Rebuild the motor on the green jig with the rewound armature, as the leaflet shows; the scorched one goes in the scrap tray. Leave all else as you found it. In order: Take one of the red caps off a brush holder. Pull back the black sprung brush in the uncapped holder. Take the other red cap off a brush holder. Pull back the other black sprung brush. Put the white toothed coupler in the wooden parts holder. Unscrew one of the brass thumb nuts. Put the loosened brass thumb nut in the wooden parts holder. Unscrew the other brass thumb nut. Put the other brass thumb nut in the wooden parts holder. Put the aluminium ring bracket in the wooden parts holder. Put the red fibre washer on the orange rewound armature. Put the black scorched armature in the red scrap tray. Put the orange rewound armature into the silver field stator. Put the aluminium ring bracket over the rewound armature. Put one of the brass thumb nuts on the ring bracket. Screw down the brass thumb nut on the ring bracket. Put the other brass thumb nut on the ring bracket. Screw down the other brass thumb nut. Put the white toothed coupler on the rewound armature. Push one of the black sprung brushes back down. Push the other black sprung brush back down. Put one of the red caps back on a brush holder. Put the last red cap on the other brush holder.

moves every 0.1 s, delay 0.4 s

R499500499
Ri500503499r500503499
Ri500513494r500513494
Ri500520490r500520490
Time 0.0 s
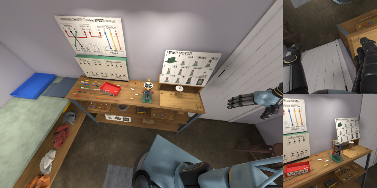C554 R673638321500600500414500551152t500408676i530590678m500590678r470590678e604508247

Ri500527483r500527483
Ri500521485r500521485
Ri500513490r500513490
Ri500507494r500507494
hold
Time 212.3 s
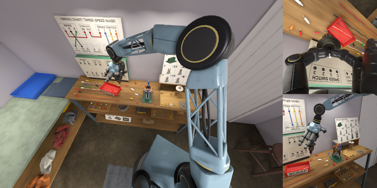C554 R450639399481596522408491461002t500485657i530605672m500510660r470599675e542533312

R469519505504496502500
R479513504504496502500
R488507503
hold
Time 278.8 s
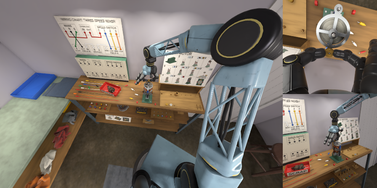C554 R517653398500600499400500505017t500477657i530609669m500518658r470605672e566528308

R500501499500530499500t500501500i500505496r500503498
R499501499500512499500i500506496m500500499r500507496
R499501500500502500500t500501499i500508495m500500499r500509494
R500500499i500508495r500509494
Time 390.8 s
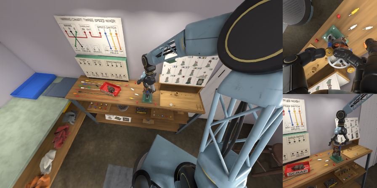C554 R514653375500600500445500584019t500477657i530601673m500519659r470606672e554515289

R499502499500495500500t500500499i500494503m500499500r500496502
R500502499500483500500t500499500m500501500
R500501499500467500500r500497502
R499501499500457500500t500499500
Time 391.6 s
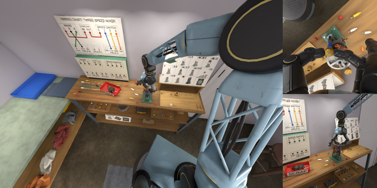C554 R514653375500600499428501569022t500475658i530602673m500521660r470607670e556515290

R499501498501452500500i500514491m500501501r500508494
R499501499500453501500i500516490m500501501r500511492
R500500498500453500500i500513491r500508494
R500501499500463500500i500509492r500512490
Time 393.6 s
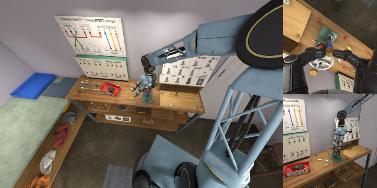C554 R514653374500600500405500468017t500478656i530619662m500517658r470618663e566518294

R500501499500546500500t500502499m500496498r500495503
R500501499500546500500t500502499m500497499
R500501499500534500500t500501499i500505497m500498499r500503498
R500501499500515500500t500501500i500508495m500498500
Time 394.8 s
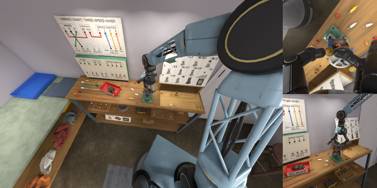C554 R514653375500600499448500586020t500477658i530614666m500520660r470611667e554515289

R499501499501457500500t500499500m500502500
R499500499500454500500t500498500m500502500
R499500499500454500500t500496500m500504500
R499501499500454500500t500496500m500503500
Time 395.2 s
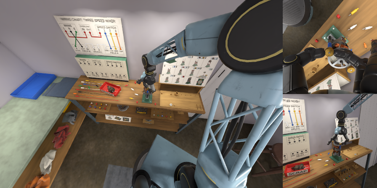C554 R514653375500600499439501579021t500476658i530614666m500520660r470610668e555515290

R499501498500453500500t500498500i500503497r500505497
R500501498500453500500i500507494m500501500r500510493
R500500498500453500500i500509493r500511492
R500500498500452501500i500510492r500508493
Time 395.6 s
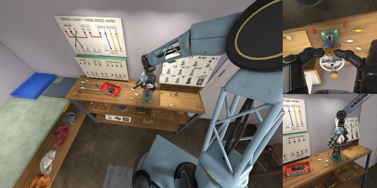C554 R514653375500600500403500524026t500474658i530614666m500523660r470610669e561516292

R499501499500461501500r500505495
R500501499500480500500t500501500i500503497r500505496
Ri500502498r500505496
Ri500503497
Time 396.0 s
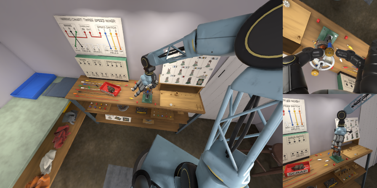C554 R514653374501600500410501456030t500472658i530617664m500525660r470619662e567518294

Rr500503497
R500501499500502500500t500503500i500503497m500497500
R499501499500503500500t500501500m500497499
R500500499500505500500t500509496i500500499m500485493r500496503
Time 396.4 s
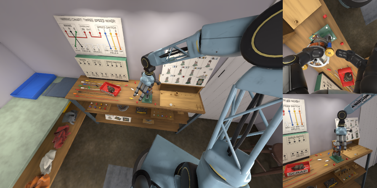C554 R514653374500600500432500426030t500472658i530622659m500525660r470621661e572519296

R500500499500508500500t500502500i500503497m500498500r500501500
R499500499500517500500t500502500m500497500r500501500
R499500499500532500500t500509496i500502498m500485492r500496503
R500501499501543500500t500516491i500498502m500473483r500493506
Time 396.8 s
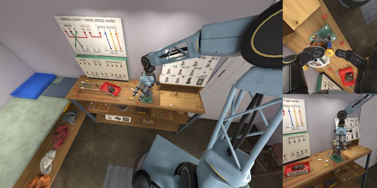C554 R514653374500600500430500428026t500474657i530621660m500523660r470624657e571519296

R500500499501547499500t500514492i500494505m500477486r500490508
R500500500500547499500t500513495i500493505m500481491r500494505
R500500500500546500500t500509497i500493505m500486494r500495503
R500500499500546500500t500506498i500495504m500491497r500497502
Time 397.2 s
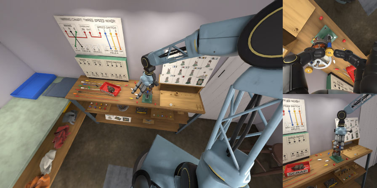C554 R514653374500600499413500450019t500477657i530619662m500518658r470623658e568518295

R500501499500546500500t500504499i500494504m500493498r500497502
R500501499500546500500t500503499i500497502m500495498r500495503
R500501499500546500500t500502500m500496499r500497502
R500501499500536500500t500501500i500505497m500497499r500500499
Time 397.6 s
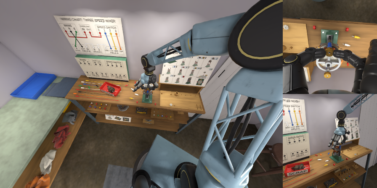C554 R514653374501600500402501517017t500478657i530611668m500518658r470610669e561516292

R500501499500518500500i500507495m500498499r500502498
Ri500508494r500504497
Rt500501500i500508494m500499500
Ri500503497r500505497
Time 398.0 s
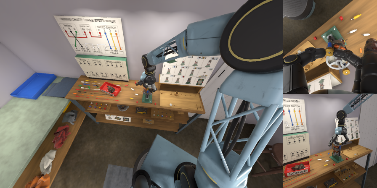C554 R514653375500600499435500576018t500477657i530605672m500519659r470605672e555515290

R500501499500498500500t500501500i500499500m500499500r500501499
R500501499500495500500t500501500i500496503m500499500r500498501
R499501499500484500500t500499500i500498502m500500499r500497502
R499501499500468500500m500501500
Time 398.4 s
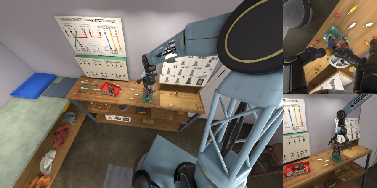C554 R514653375500600499448500586019t500477658i530613667m500519659r470608669e554515289

R500501499500458500500t500498500m500501500
R500501499501455500500m500502500
R499501499501454500500t500496500m500504500
R499500498500454500500
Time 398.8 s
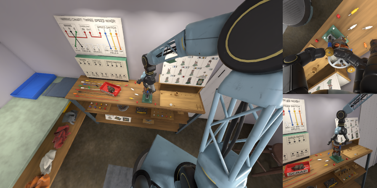C554 R514653375500600499439501579020t500476658i530612667m500520660r470608669e555515290

R499500498500453500500t500498500i500505497m500503500r500506496
R500501499500453501500i500509493r500511492
R500501498500453501500i500510492r500513490
R500501499500452500500i500508493r500510492
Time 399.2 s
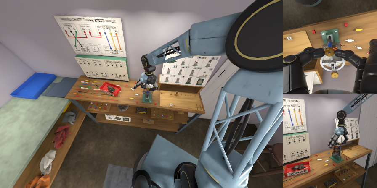C554 R514653375501600500403501526025t500474658i530611668m500522660r470608670e560516292

R499500498500460500500i500505495r500507494
R499500499500478500500i500503497
Ri500502498
Rr500501499
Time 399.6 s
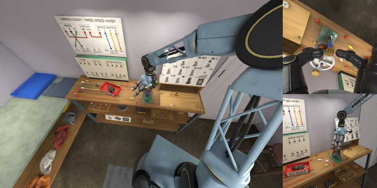C554 R514653374500600500406500466030t500472658i530617664m500525660r470615665e568518294

Ri500501499
R500501499500501500500t500503500m500497500
R500501498500503500500t500501500m500498500
R499501498500505500500t500509496i500498503m500487494r500497503
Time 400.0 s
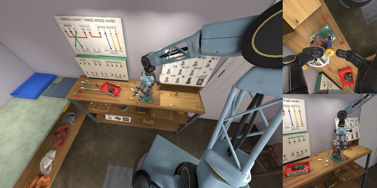C554 R514653374500600500432500427030t500472658i530623658m500525660r470624658e572519296

R499500499500508500500t500502500i500501500m500498500r500501500
R499500499500515500500m500499500
R500500499500530500500t500507497i500496504m500488495r500496503
R500500499500543500500t500514492i500493506m500476486r500493506
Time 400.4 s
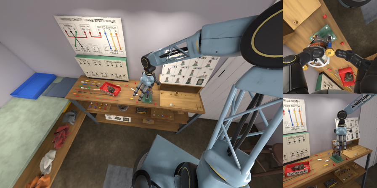C554 R514653374500600500430500428027t500473658i530624657m500524660r470624657e571519296

R499500500500547499500t500514492i500492506r500493506
R500500500500547499500t500513494i500492506m500480490r500492506
R500500500500547500500t500510497i500492506m500485494r500492506
R500500499501546500500t500506498i500492505m500490497r500492506
